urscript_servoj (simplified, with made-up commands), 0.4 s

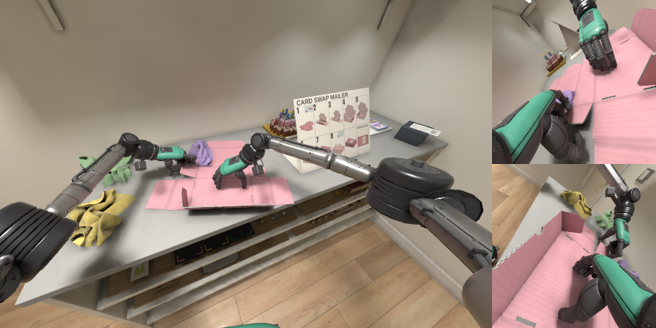R joints 80 24 -84 69 102 -54 -50, 564 -3 17, 2 0 -100, 11 99 0, 78, tips 15 0 124, 22 93 125, 4 93 125, -12 94 122, -27 95 107. L joints 67 24 -43 37 96 -66 -75, 668 185 15, 10 -20 -97, -39 89 -22, 30, tips 16 -16 107, 16 -78 107, 6 -44 74, -10 -40 66, -21 -39 59. Torso joints 230. Base. Head -6 33. Camera 147 -9 489, 75 -8 -66, -10 -99 1
right: servoj([1.3928, 0.4270, -1.4719, 1.2050, 1.7779, -0.9499, -0.8688])
right: rq_move(48)
right: set_thumb([0.015, 0.000, 0.124])
right: set_index([0.022, 0.093, 0.125])
right: set_middle([0.004, 0.093, 0.125])
right: set_ring([-0.012, 0.094, 0.122])
right: set_little([-0.027, 0.095, 0.107])
left: servoj([1.1755, 0.4160, -0.7536, 0.6523, 1.6675, -1.1578, -1.3122])
left: rq_move(175)
left: set_thumb([0.016, -0.016, 0.107])
left: set_index([0.016, -0.078, 0.107])
left: set_middle([0.006, -0.044, 0.074])
left: set_ring([-0.010, -0.040, 0.066])
left: set_little([-0.021, -0.039, 0.059])
set_torso([0.230])
set_base([0.000, 0.000, 0.0000])
set_head([-0.1017, 0.5789])

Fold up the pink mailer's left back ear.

right: servoj([1.3916, 0.3965, -1.4942, 1.1636, 1.7651, -0.9687, -0.8656])
right: rq_move(37)
right: set_thumb([0.015, 0.001, 0.124])
right: set_middle([0.003, 0.101, 0.127])
left: servoj([1.1682, 0.4117, -0.7766, 0.7616, 1.6228, -1.1378, -1.2028])
left: rq_move(174)
left: set_ring([-0.010, -0.041, 0.066])
left: set_little([-0.022, -0.040, 0.060])
set_base([0.000, 0.000, -0.0001])
set_head([-0.0993, 0.5791])
